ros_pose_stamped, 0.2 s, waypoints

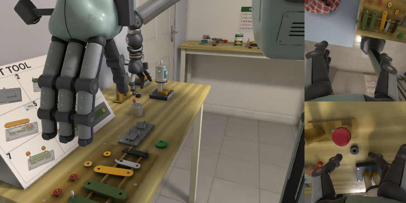R 581 -293 894, -2 -4 -100, -9 -99 4, 66, tips 0 -43 145, 23 103 129, 0 41 146, -23 102 129. L 356 432 1147, 0 0 -100, 0 -100 0, 126, tips 0 76 145, 23 -74 147, 0 -74 147, -23 -74 147. Base. Camera 201 685 1269, 28 -88 -39, -96 -30 -1
right_pose: {position: {x: 0.5814, y: -0.2927, z: 0.8938}, orientation: {x: 0.999, y: -0.046, z: -0.010, w: 0.019}}
right_gripper: {position: 0.0659}
right_thumb: {thumb_x: 0.0000, thumb_y: -0.0429, thumb_z: 0.1447}
right_index: {index_x: 0.0230, index_y: 0.1029, index_z: 0.1289}
right_middle: {middle_x: 0.0000, middle_y: 0.0407, middle_z: 0.1463}
right_ring: {ring_x: -0.0230, ring_y: 0.1025, ring_z: 0.1290}
left_pose: {position: {x: 0.3564, y: 0.4318, z: 1.1469}, orientation: {x: 1.000, y: 0.000, z: -0.001, w: 0.001}}
left_gripper: {position: 0.1261}
left_thumb: {thumb_x: 0.0000, thumb_y: 0.0757, thumb_z: 0.1449}
left_index: {index_x: 0.0230, index_y: -0.0740, index_z: 0.1466}
left_middle: {middle_x: 0.0000, middle_y: -0.0740, middle_z: 0.1466}
left_ring: {ring_x: -0.0230, ring_y: -0.0740, ring_z: 0.1466}
base: {forward: 0.0000, left: 0.0000, turn_left: 0.000}

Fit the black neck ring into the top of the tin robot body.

right_pose: {position: {x: 0.5820, y: -0.2926, z: 0.8875}, orientation: {x: 0.999, y: -0.047, z: -0.008, w: 0.019}}
right_gripper: {position: 0.0662}
right_thumb: {thumb_x: 0.0000, thumb_y: -0.0431, thumb_z: 0.1449}
right_index: {index_x: 0.0230, index_y: 0.1030, index_z: 0.1291}
right_middle: {middle_x: 0.0000, middle_y: 0.0405, middle_z: 0.1462}
right_ring: {ring_x: -0.0230, ring_y: 0.1024, ring_z: 0.1290}
left_pose: {position: {x: 0.3568, y: 0.4317, z: 1.1469}, orientation: {x: 1.000, y: 0.000, z: -0.001, w: 0.001}}
base: {forward: 0.0000, left: -0.0001, turn_left: 0.000}
